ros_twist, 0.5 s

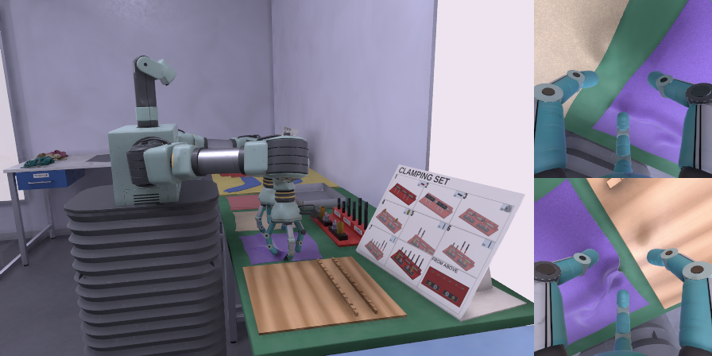R 411 -163 35, 0 -12 -99, -87 -48 6, 66, tips 0 -41 147, 36 20 147, -35 20 147. L 411 83 35, 0 12 -99, 87 -49 -6, 67, tips 0 41 147, 36 -21 147, -36 -21 147. Base. Camera 174 -1238 486, 16 97 -20, 98 -17 -3

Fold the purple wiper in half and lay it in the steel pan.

right_twist: {linear: {x: 0.001, y: 0.001, z: -0.019}, angular: {x: 0.01, y: -0.01, z: 0.01}}
right_gripper: {position: 0.066}
right_thumb: {thumb_x: 0.000, thumb_y: 0.000, thumb_z: 0.000}
right_index: {index_x: 0.000, index_y: 0.000, index_z: 0.000}
right_middle: {middle_x: 0.000, middle_y: 0.000, middle_z: 0.000}
left_twist: {linear: {x: 0.001, y: 0.000, z: -0.019}, angular: {x: 0.00, y: 0.00, z: 0.00}}
left_gripper: {position: 0.067}
left_thumb: {thumb_x: 0.000, thumb_y: 0.000, thumb_z: 0.000}
left_index: {index_x: 0.000, index_y: 0.000, index_z: 0.000}
left_middle: {middle_x: 0.000, middle_y: 0.000, middle_z: 0.000}
cmd_vel: {linear: {x: 0.000, y: 0.000}, angular: {z: 0.000}}
